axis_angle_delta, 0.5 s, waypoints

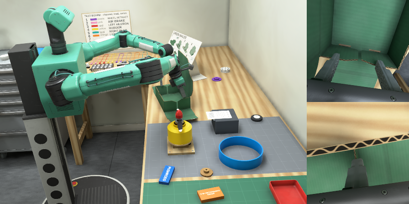R 664 -8 94, 29 1 -96, 6 -100 1, 0. L 616 221 81, 1 1 -100, -100 -7 -1, 70. Base. Camera 346 -1496 809, 9 89 -44, 99 -13 -7

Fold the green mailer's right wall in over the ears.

right position: -1.4 -9.6 1.6; rotation: -0.04 1.00 -0.04 12.5
left position: -0.2 0.0 -1.1; rotation: -0.66 0.75 0.00 0.8; gripper: 7.2
base: 0.0 0.0 0.0
